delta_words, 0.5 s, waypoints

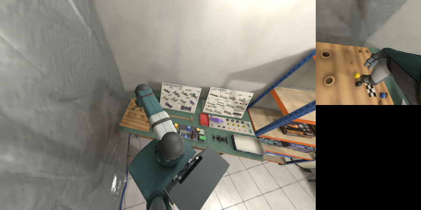R -222 979 701, -1 100 6, -43 -6 90, 30, tips 15 25 124, 24 69 125, 6 69 125. Base. Camera 1053, 0 81 59, 100 0 0

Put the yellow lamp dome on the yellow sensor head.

R down 17 tipaway 0 open 1t500500500i500500500m500500500 B500500500
